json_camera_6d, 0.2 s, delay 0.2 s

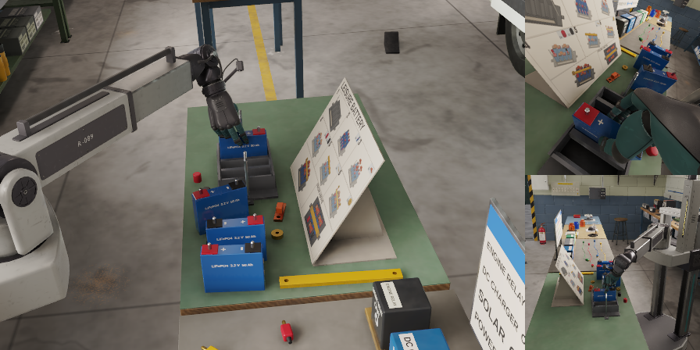R -58 -105 1744, 34 64 69, 18 68 -71, 27, tips 17 25 122, 24 67 123, 6 67 123, -8 28 64, -17 31 56. Base. Camera 949, -5 -84 -54
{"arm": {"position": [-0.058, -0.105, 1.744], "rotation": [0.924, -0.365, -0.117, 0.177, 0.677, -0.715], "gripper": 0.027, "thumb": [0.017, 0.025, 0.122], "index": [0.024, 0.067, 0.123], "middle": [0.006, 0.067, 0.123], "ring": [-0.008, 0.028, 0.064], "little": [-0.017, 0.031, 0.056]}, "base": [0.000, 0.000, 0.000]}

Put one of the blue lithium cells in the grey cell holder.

{"arm": {"position": [-0.057, -0.103, 1.745], "rotation": [0.925, -0.362, -0.115, 0.175, 0.676, -0.716], "gripper": 0.029, "thumb": [0.017, 0.025, 0.122], "index": [0.024, 0.068, 0.123], "middle": [0.006, 0.068, 0.123], "ring": [-0.008, 0.028, 0.064], "little": [-0.016, 0.031, 0.057]}, "base": [0.000, 0.000, 0.000]}
